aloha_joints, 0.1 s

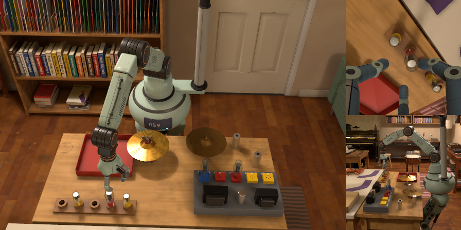R joints 15 37 80 2 58 55, 552 -149 182, -1 1 -100, 32 -95 -1, 56, tips 0 -36 147, 31 18 146, -31 18 147. Torso joints 295. Base. Camera 1436 106 1348, -74 -2 -67, -2 100 0
[0.263, 0.640, 1.398, 0.041, 1.008, 0.958, 0.39, 0.000, -0.036, 0.147, 0.031, 0.018, 0.146, -0.031, 0.018, 0.147, 0.295, 0.000, 0.000, 0.000]

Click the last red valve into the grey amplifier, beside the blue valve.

[0.300, 0.686, 1.359, 0.050, 0.994, 0.950, 0.40, 0.000, -0.036, 0.147, 0.031, 0.019, 0.146, -0.031, 0.018, 0.147, 0.295, 0.000, 0.000, 0.000]
